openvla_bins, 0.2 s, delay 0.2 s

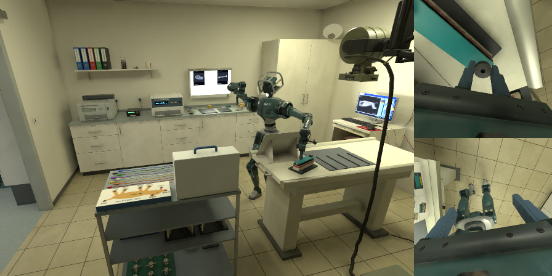R 365 -354 2300, 1 94 34, -62 -25 74, 110. L 759 154 1743, 3 94 34, -45 32 -83, 31. Base. Camera 876, -1 -94 -34

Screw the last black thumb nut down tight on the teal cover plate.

128 128 128 128 128 128 255 127 129 129 128 127 128 53 128 128 128
